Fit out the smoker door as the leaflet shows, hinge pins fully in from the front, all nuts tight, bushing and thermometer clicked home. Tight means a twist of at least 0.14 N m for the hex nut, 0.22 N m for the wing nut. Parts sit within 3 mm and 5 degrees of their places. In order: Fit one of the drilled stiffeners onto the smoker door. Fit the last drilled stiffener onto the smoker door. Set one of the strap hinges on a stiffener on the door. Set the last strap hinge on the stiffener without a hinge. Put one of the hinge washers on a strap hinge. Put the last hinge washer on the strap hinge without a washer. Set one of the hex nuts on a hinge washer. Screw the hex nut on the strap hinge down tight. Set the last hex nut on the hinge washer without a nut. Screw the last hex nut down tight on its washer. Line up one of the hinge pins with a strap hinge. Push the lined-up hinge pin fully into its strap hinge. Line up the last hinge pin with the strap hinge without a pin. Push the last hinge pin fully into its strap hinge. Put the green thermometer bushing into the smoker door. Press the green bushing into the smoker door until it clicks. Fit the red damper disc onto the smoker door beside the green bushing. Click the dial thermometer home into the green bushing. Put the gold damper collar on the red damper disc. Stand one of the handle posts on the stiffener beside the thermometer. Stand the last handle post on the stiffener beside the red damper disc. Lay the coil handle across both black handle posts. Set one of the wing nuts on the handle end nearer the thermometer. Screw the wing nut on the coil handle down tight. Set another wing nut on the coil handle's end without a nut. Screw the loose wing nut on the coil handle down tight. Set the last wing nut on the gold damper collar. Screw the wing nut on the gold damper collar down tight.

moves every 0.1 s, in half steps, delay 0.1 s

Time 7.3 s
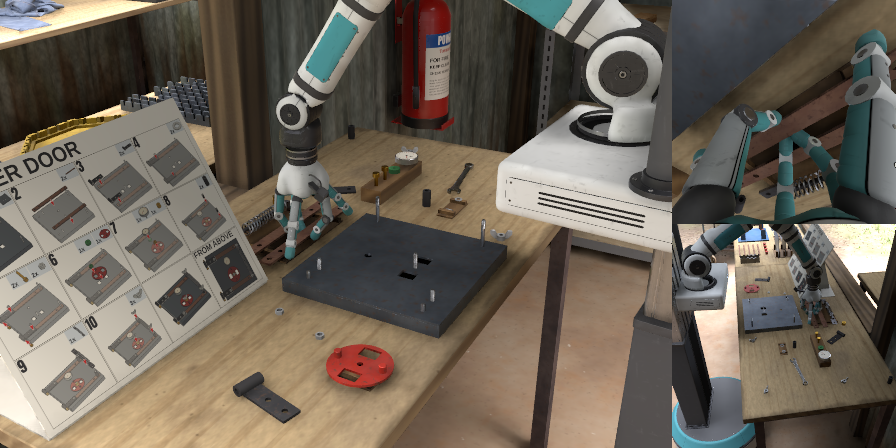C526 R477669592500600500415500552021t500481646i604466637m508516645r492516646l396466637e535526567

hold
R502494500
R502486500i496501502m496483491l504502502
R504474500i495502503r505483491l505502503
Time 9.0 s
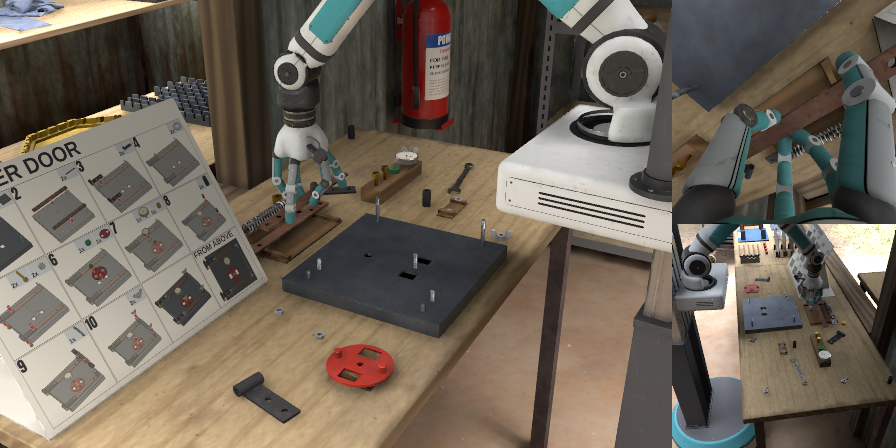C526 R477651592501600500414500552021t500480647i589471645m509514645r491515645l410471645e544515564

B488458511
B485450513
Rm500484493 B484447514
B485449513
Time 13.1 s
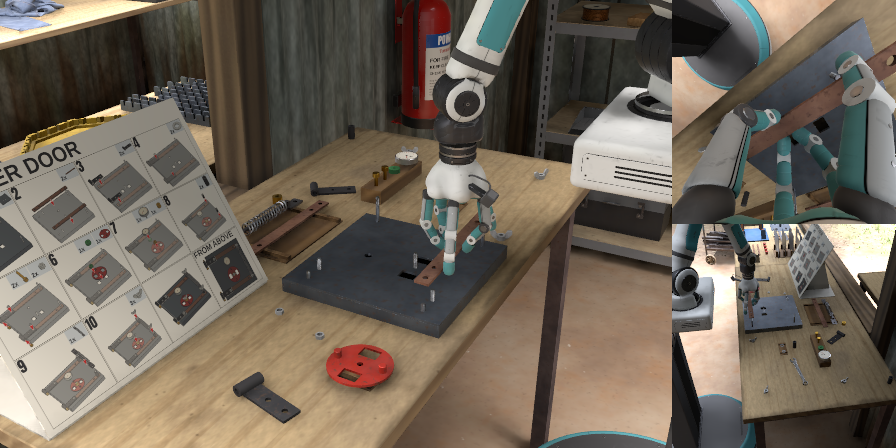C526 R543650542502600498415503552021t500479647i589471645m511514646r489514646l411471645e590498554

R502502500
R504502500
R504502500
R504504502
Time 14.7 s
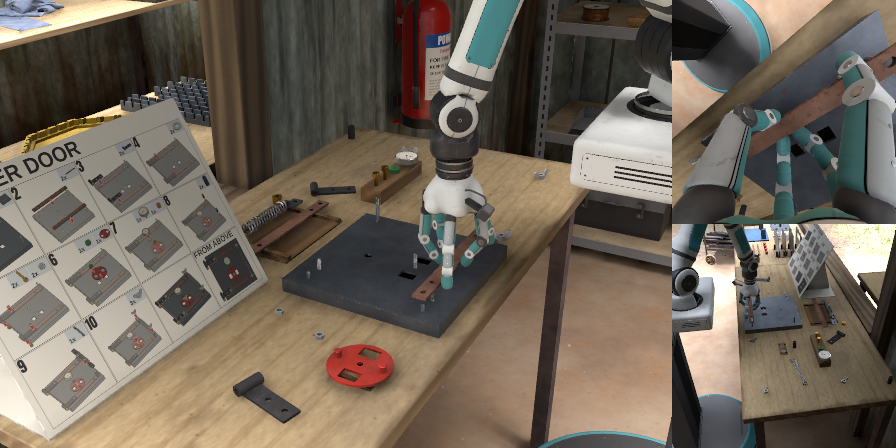C526 R542658542503600497415504552022t500480647i589471645m512514646r489514646l411471645e584503553

R502510500
R502508500
R502506500m502484493
R504506502
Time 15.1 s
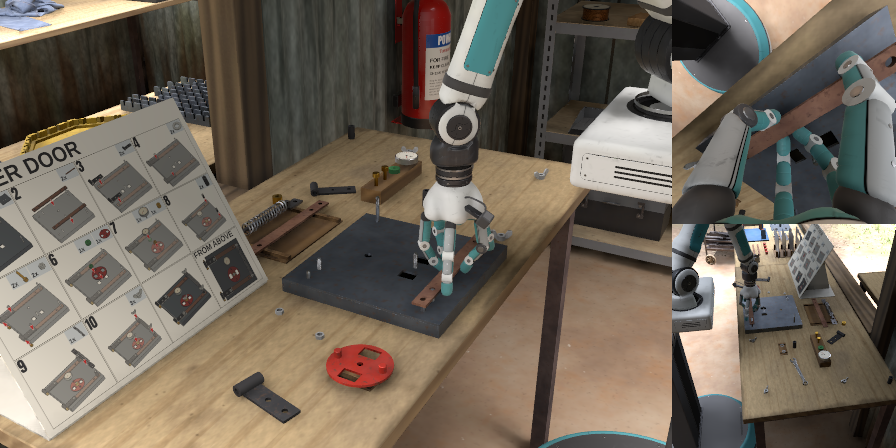C526 R542661542503600497415504552022t500480647i589471645m512514646r489514646l411471645e581504553

R504506502
R504506500
R502504500
R502504500
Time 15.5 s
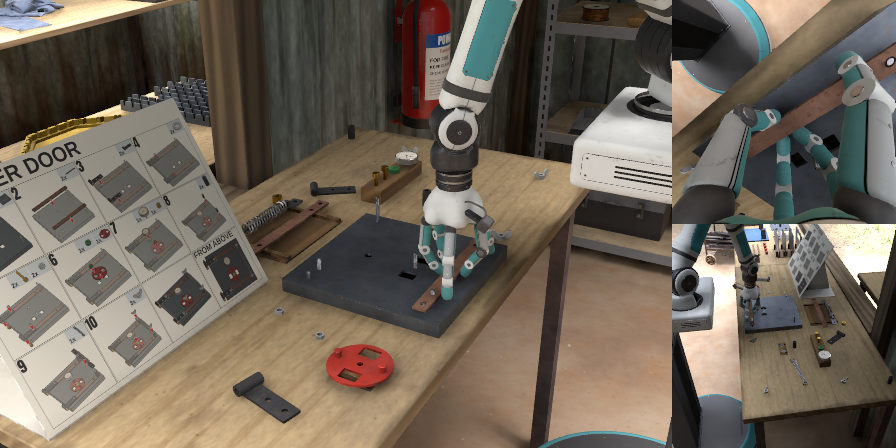C526 R543663542503600497415504552022t500480647i589471645m512514646r489514646l411471645e580506552

R502502500
R502500500
hold
hold
R504500500498502500500t500514493m499493497r501493497
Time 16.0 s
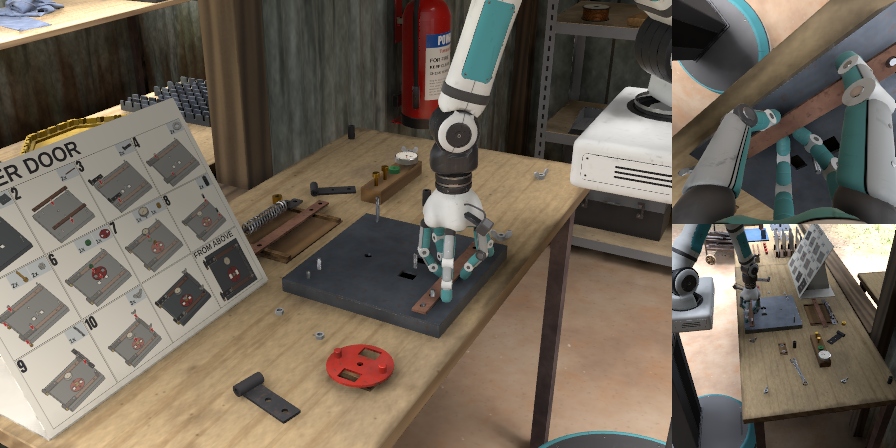C526 R542664542503600497415504552022t500480647i589471645m512514646r489514646l411471645e579506552

Rt500499500m500499500r500499500
R504500502500500500500m501500500r499500500
R502498502m501501500r499500500
R502488500t500500499r498501500
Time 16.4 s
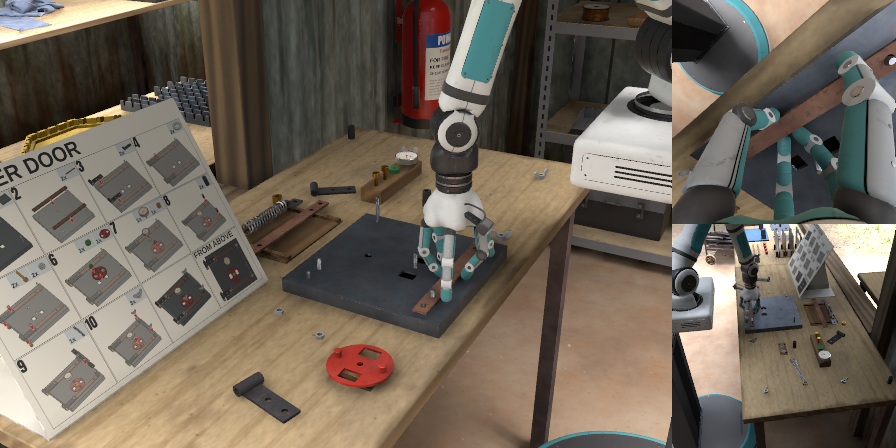C526 R542664542503600496415504553024t500477648i589471645m512515646r489515646l411471645e579506552

R504480500i502499499m501502500l498500499
R504482502t500497499i510497495m502504500r497504500l490497495
Rt500498500i513496493l484495491
R502498500i516495490r498503501l485495490
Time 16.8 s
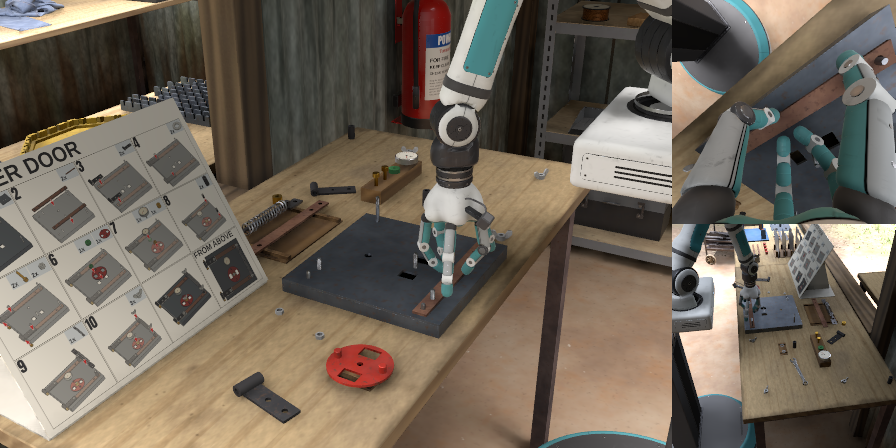C526 R543661542503600496415504553027t500477647i591470644m513517646r487516646l408470644e581505553

Ri514495490r499502501l488496491
Ri511496492l491497492
Ri507498494
R491480509l496498496
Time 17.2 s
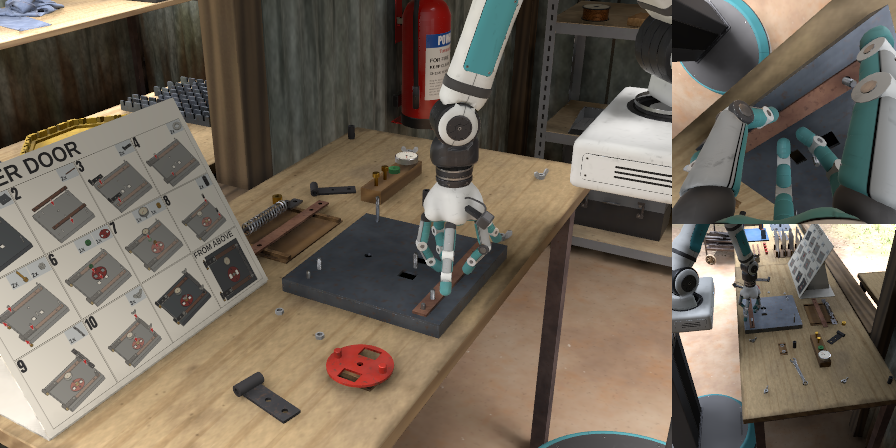C526 R542661542503600496415504553032t500476647i609465632m514519646r485519647l392465633e581505553

R472446524i502499498
R446440542502500502500
R422468562
R405492572l499500500
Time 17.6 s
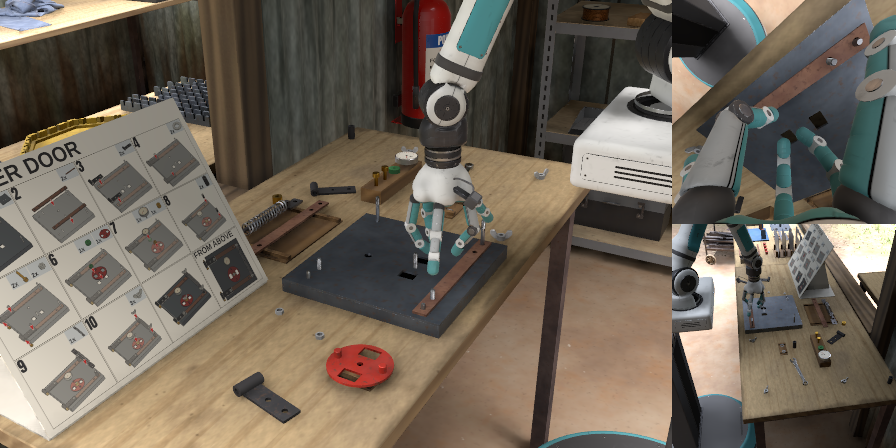C526 R536652547502600496415504553032t500475647i613463629m514519646r485519647l388463629e585501556

R399500576502498500500
R401498576
R403498576502500502500
R403498576
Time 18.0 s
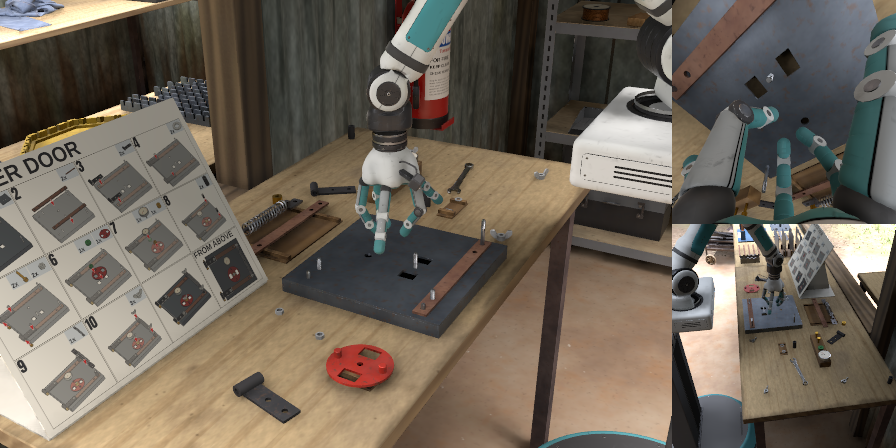C526 R514652563502600497415504552032t500476647i613463629m514519646r486519647l387463629e576508564

R403498574504500502500
R403496574
R401496574502500504500
R403498576
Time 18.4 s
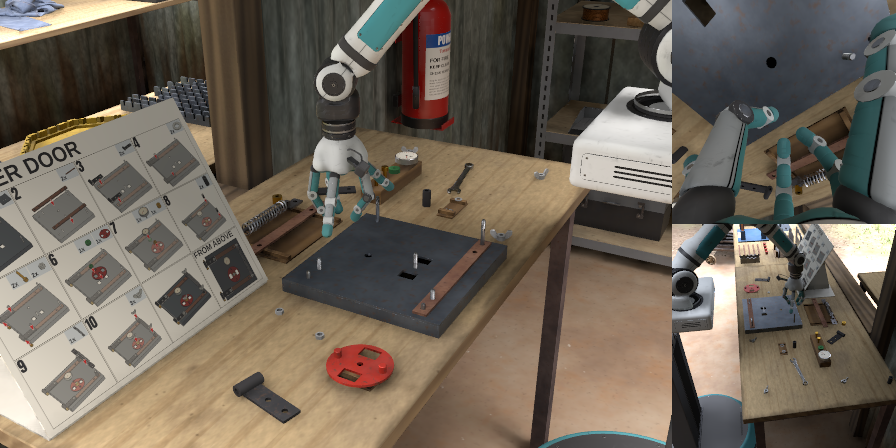C526 R493652579502600498415503552032t500476647i613463629m514519646r486519647l387463629e566519571

R405498574502500502500
R418500563504500502500
R436504549
R459510531
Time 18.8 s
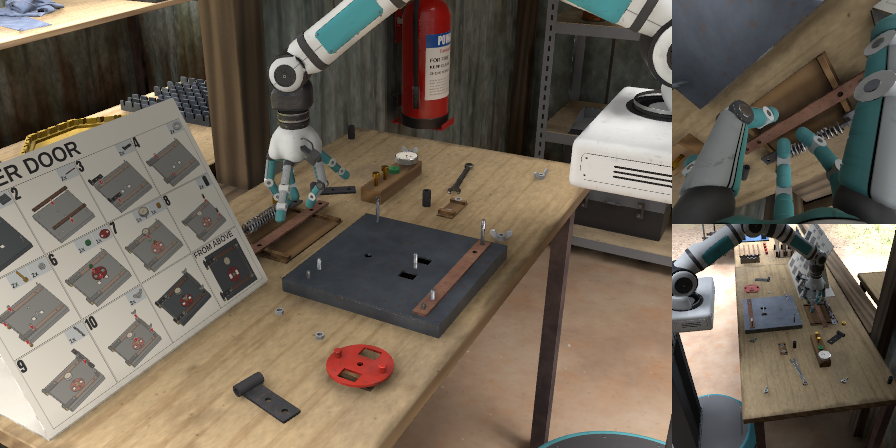C526 R472652594501600499414501552032t500476647i613463629m514519646r486519647l387463629e557535578

R483520515
R498520504
hold
hold
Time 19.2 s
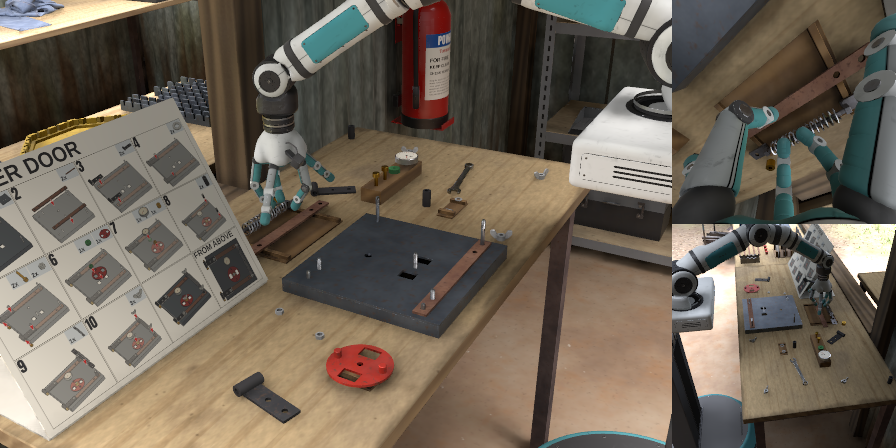C526 R466656599501600500414501552032t500476647i613463629m514519646r486519647l387463629e553543580

hold
hold
hold
R504498500
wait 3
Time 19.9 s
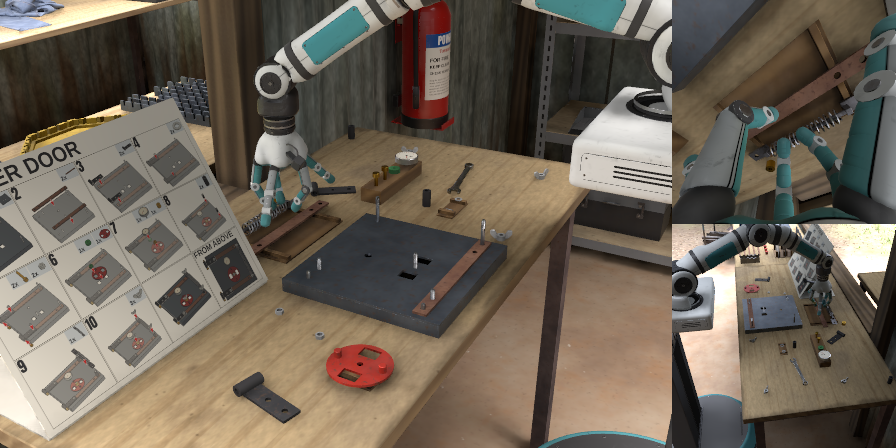C526 R466656599500600500414500552032t500476647i613463629m514519646r486519647l387463629e553543580

R502524498
R500548498
R500550498
R502536500
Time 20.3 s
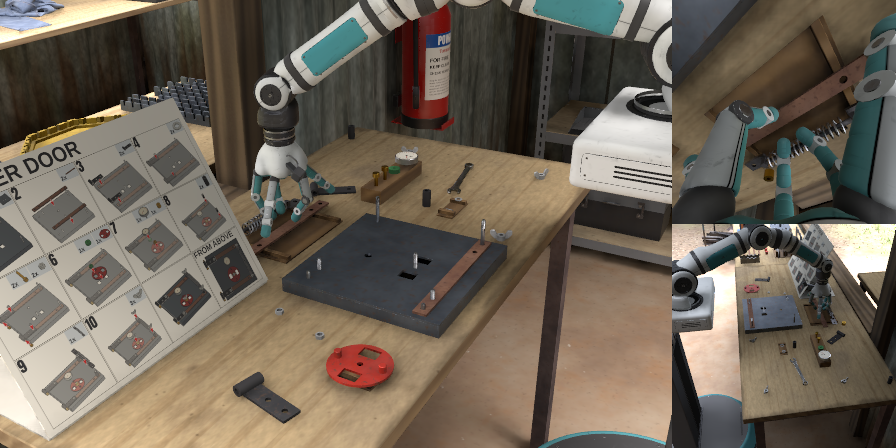C526 R466663598500600500414500552032t500476647i613463629m514519646r486519647l387463629e552546580

R504524500
R504516500
R504510500
hold
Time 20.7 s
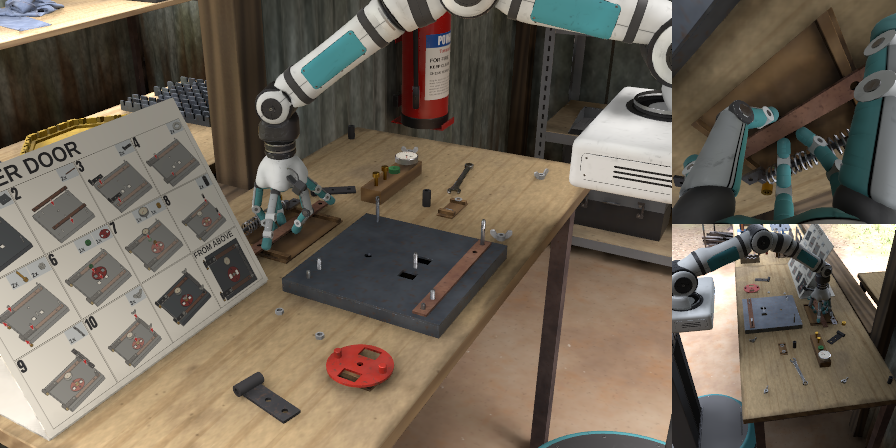C526 R466669598500600500414500552032t500476647i613463629m514519646r485519647l387463629e551551581

hold
R502496500
Rt500502500m499500501r501499500
Rt500506500m497497501r503496500
hold
Rt500506500m497495500r503496500
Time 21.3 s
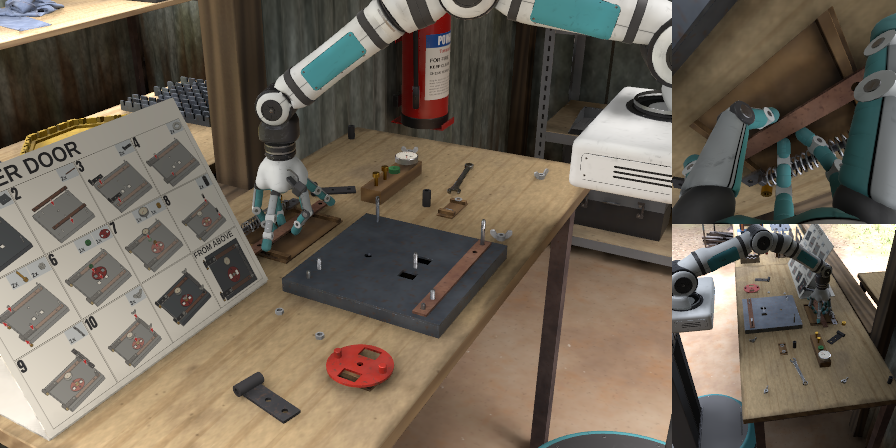C526 R466669598500600500414500552030t500478647i613463629m514519647r486518647l387463629e551551581

Rt500500499r500500499
Rt500510495i498501502m495493496r505493496l501501501
Rt500517490i494502505m491488492r509488492l504501504
Rt500523486m489484488r511483489l506502505
Ri494502505r509484490l506502505
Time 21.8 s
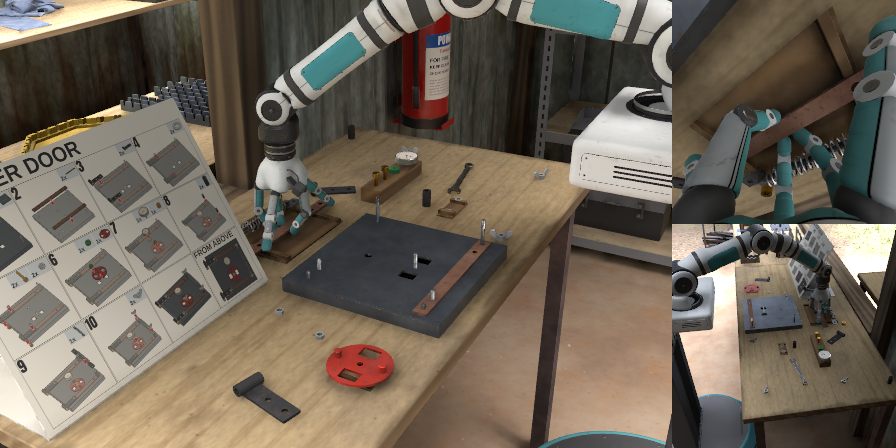C526 R466669598500600500414500552023t500480647i611464631m510516647r489516646l388464630e551551581

Rt500522487i494502505m493484490l506502505
Ri494502505m495484491r506484491l506502505
Ri494502504l506502505
Ri494502504m496483491r505483491l506502504
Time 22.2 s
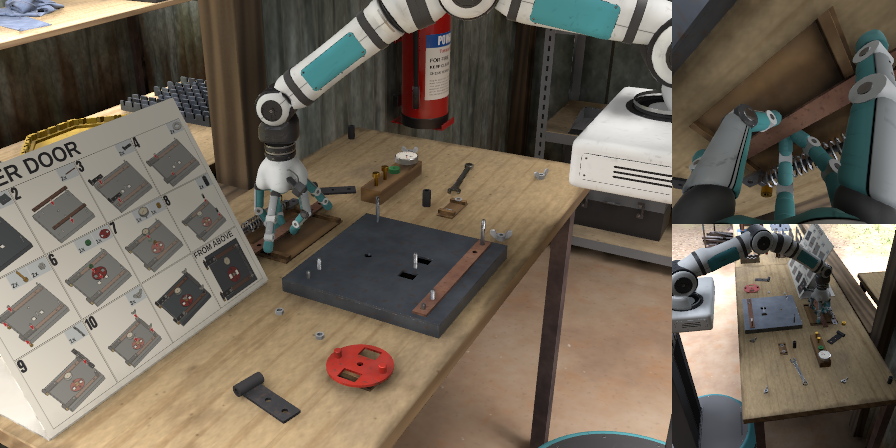C526 R466669598500600500414500552021t500481646i604466637m508516645r491516645l395466636e551551581

Ri494502504
Ri493502504m497483491
Ri493502504r504483491l504501502
R502494500i494502503l505502503
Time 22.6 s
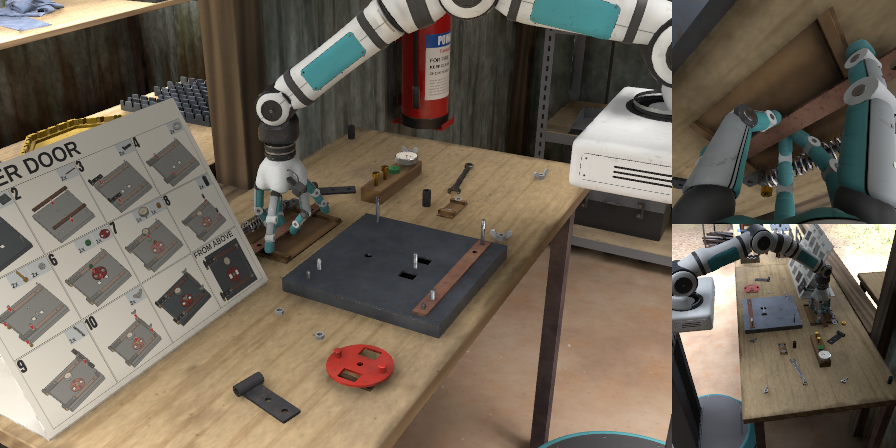C526 R466669598500600500414500552021t500481647i597468641m508516645r491516645l402468640e551551581

hold
Ri495502503m497483491r503482491l505502503
hold
hold
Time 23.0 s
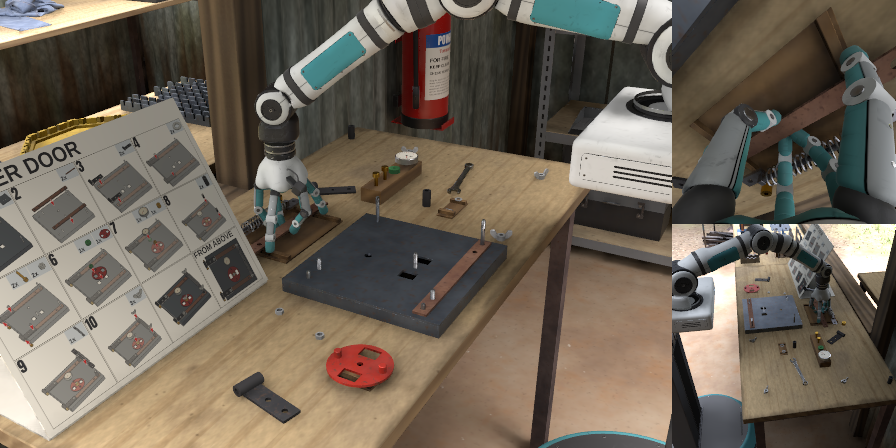C526 R466669598500600500414500552021t500480647i593470643m508515645r491515645l406470643e551551581

R504488500m498482491r503482491
R504478500
R504464500t500523486m499482492r502482491
R506454497
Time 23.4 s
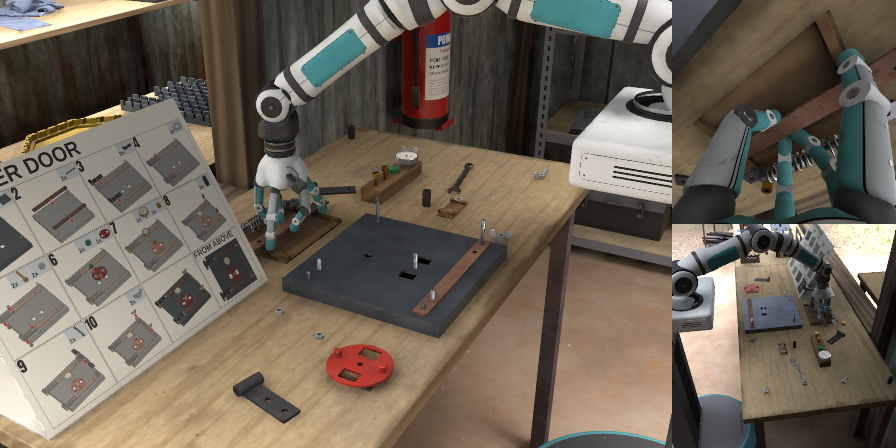C526 R466667598500600500414500552020t500480647i591471645m509515645r491515645l408470644e551549580

R522444482
R546442460
R567452440m500483492r501482492
R583466427
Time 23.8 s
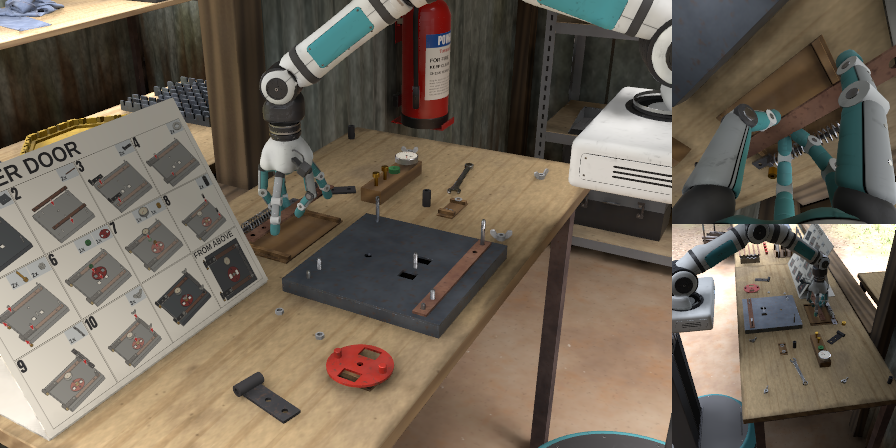C526 R470657594500600500414500552020t500480647i590471645m509515646r490515645l408471645e555537578

R587474423
R580476429
R565480441500498500500
R550486456m501483492r500482491
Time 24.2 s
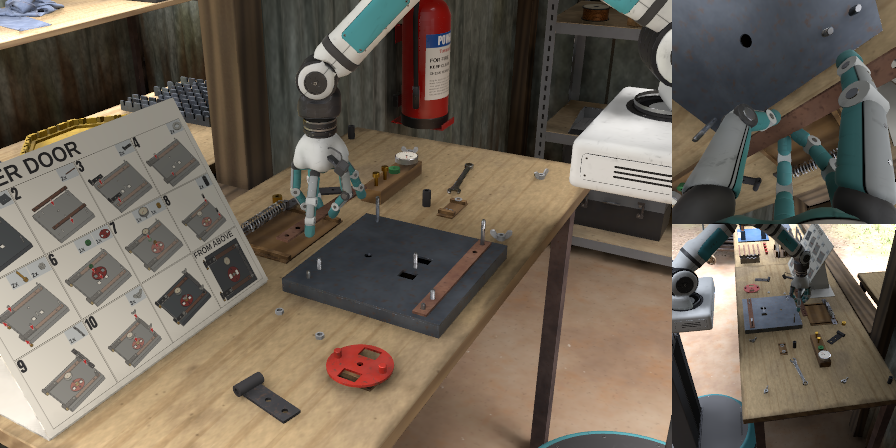C526 R488651578499600500414499552021t500480647i590471645m509515646r490515646l408471645e565520570

R532496473
R519502486
R510502495
Rt500524485m502483493r499482492
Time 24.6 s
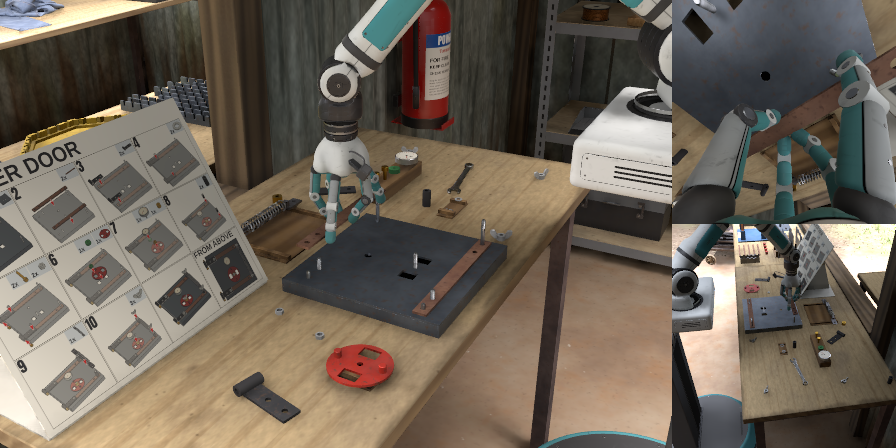C526 R495650571499600501414499551021t500480647i590471645m509514646r490514646l408471645e569515567

R504496500
hold
hold
hold
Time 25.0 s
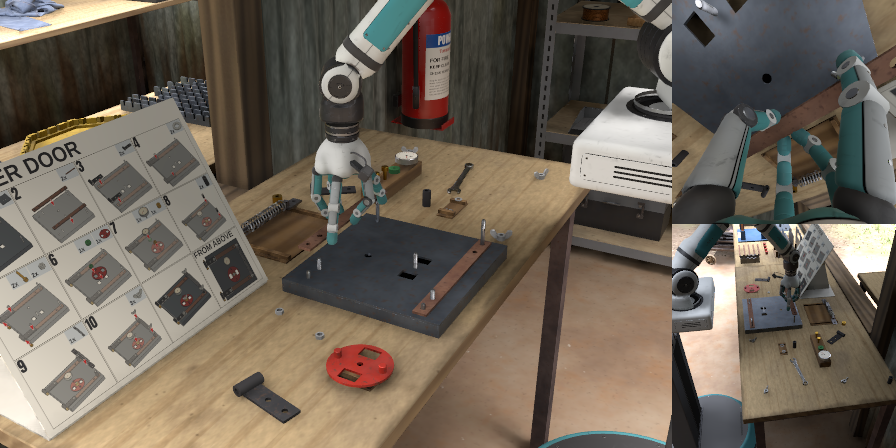C526 R496650571500600500414499551021t500480647i590471645m510514646r490514646l408471645e569515567

Rm503483493r498482492
hold
R502498500
hold
hold
Rm504483493r497482492
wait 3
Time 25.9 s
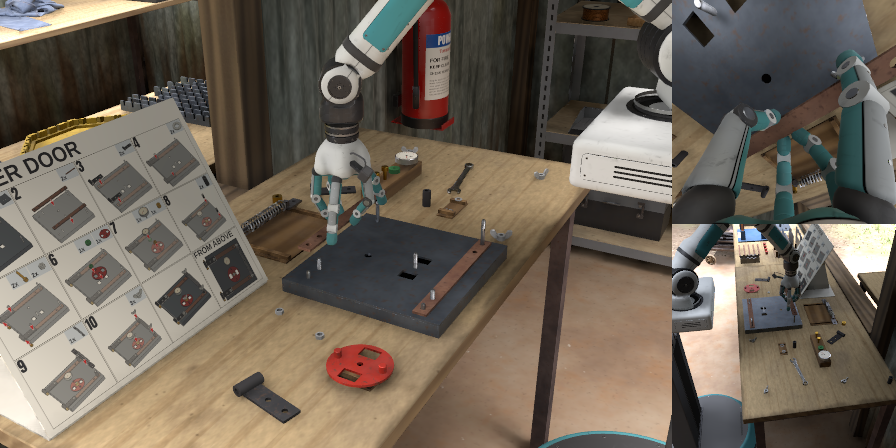C526 R496651570500600500414499551021t500479647i590471645m510514646r489514646l408471645e568516567

hold
hold
R500496500498502498500
R500498500497502494500t500525484r496482492
R500502500
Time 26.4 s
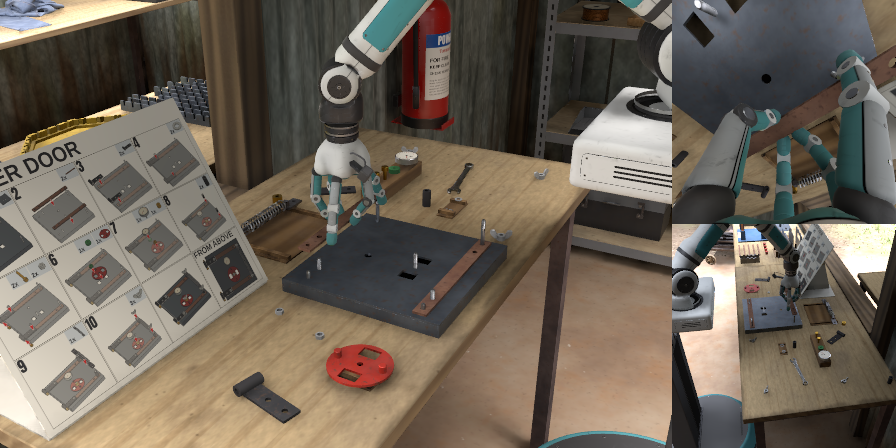C526 R495651570500600500414500552021t500479647i590471645m511514646r489514646l408471645e568516567

R502504500
R502502500
R504504502
R504506502m504483494r497483493
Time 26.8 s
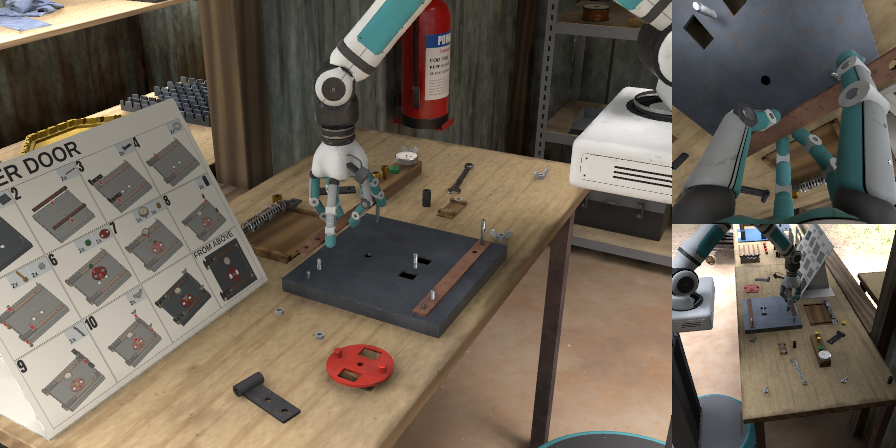C526 R495652570503600499415503552022t500479647i590471645m511514646r488514646l408471645e567517567

R502506500
R502502500
hold
hold
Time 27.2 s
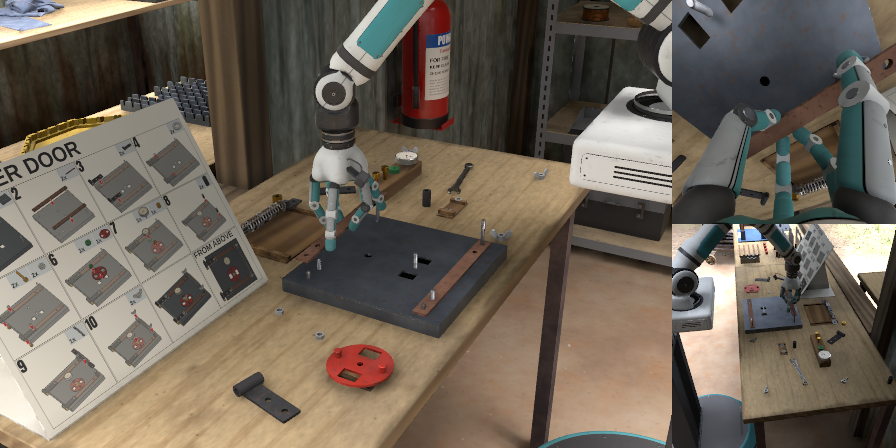C526 R495654570503600499415503552022t500480647i590471645m512515647r488514646l408471645e566518567

hold
R502484500
R502474500
R504478500
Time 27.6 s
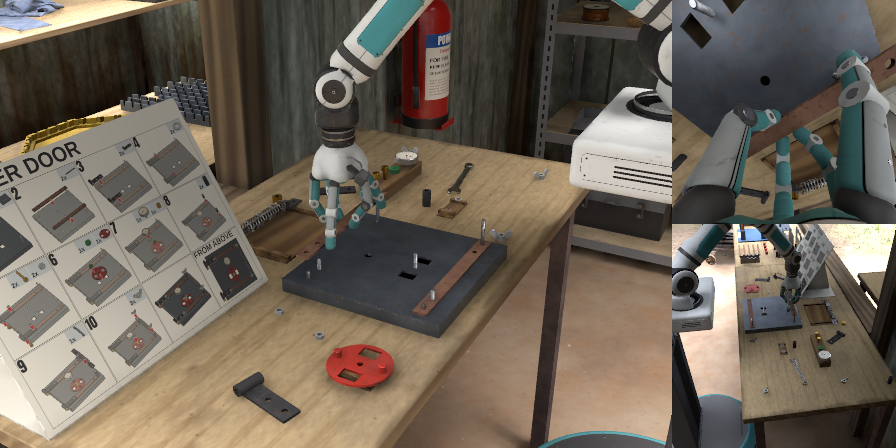C526 R495652570502600499414503552023t500480647i590471645m512515647r488514646l408471645e566518567

Rm501483492
hold
hold
R502496500502502502500
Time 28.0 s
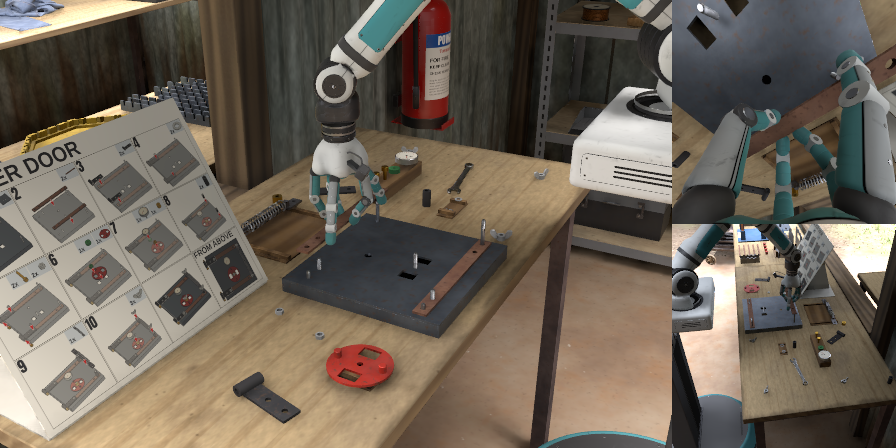C526 R495651570503600499414503552022t500480647i590471645m512514647r488514646l408471645e567517567

R502494500501502506500
hold
hold
hold
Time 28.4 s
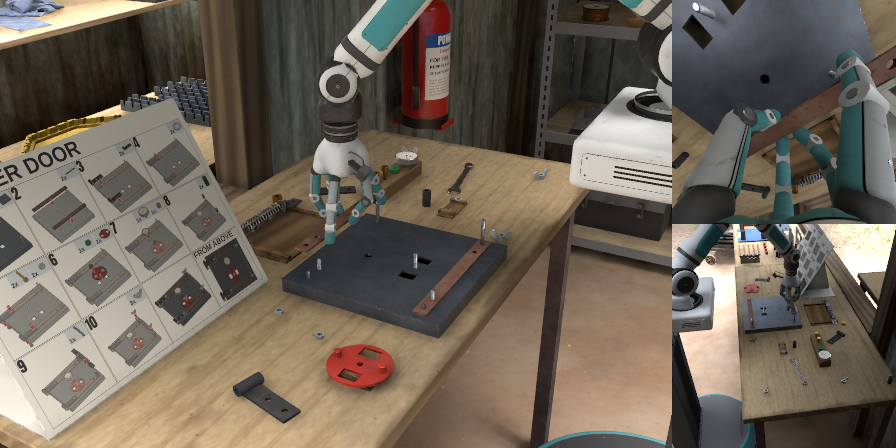C526 R495650570500600500415500553022t500479647i590471645m512514646r488514646l408471645e568516567

hold
hold
hold
R502498502500496502500
R500502502498494502500r499483493
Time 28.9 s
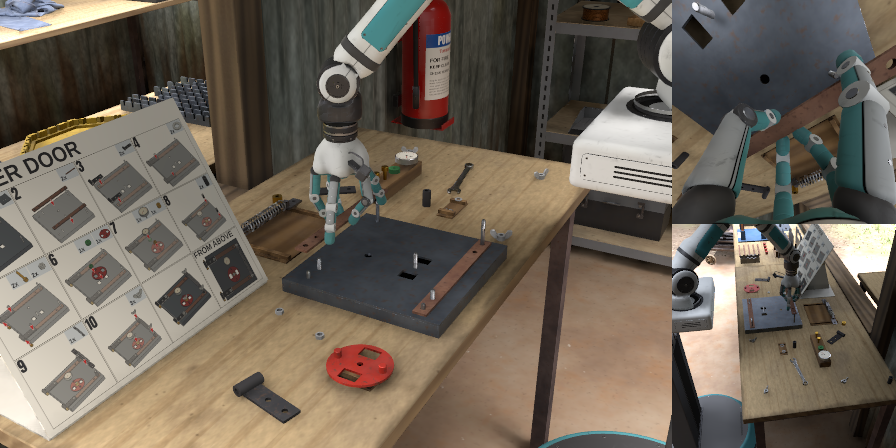C526 R495650570500600500415500552022t500479647i590471645m512514646r488514646l408471645e568516567

R502502502
R502502502
R504504502
R504504500
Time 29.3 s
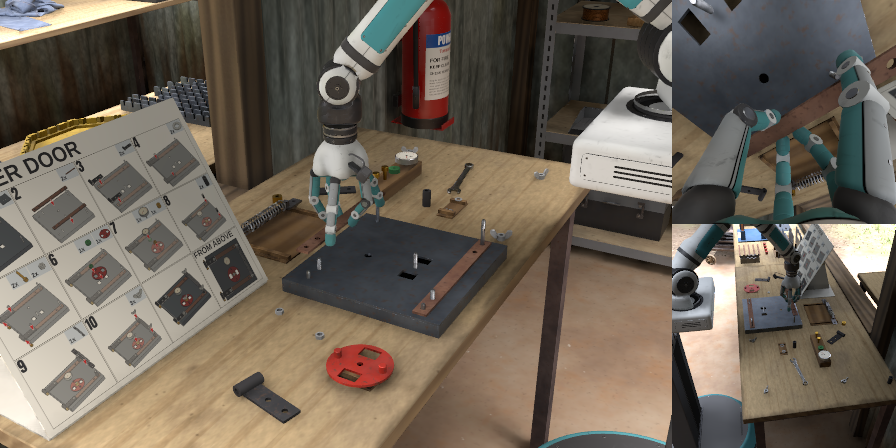C526 R495652571499600499414500550023t500480647i590471645m512514647r488514646l408471645e568516567

R504506500
R502506500
Rt500526483m500484492
R502498500
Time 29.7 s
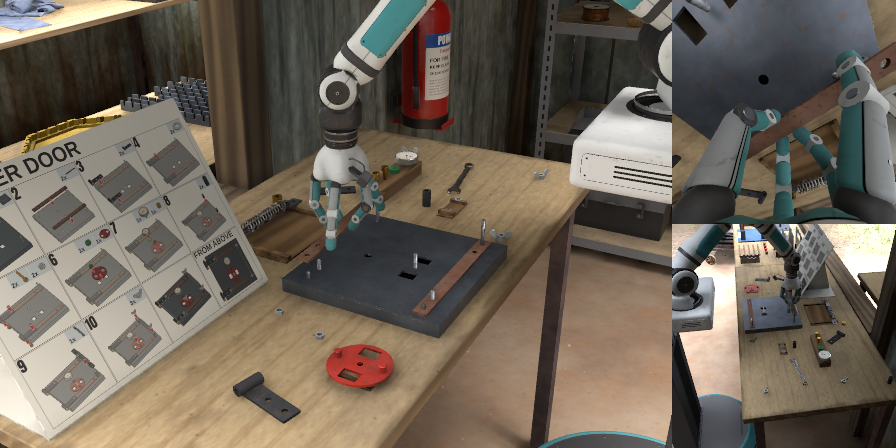C526 R495654571499600499414500550023t500480647i590471645m512515647r488514646l408471645e567517567

hold
hold
R502484500
R502472502
R504476502
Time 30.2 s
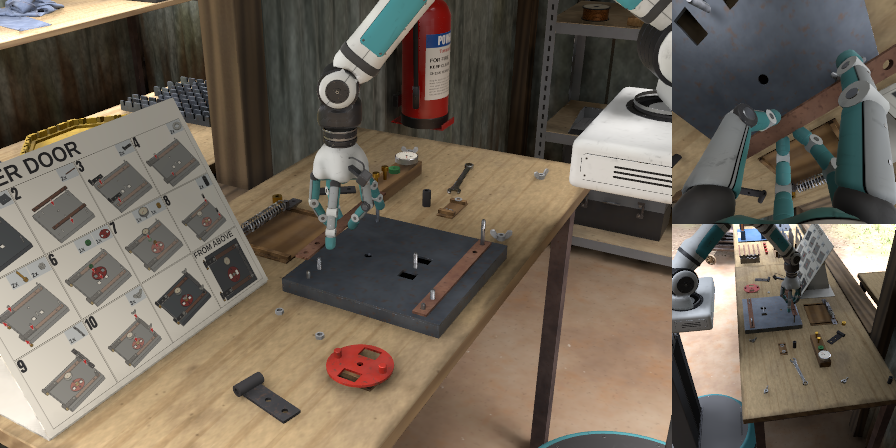C526 R495652570499600499414500550023t500480647i590471645m512515646r488514646l408471645e567517567

hold
hold
hold
R502496498m499484493r500483492
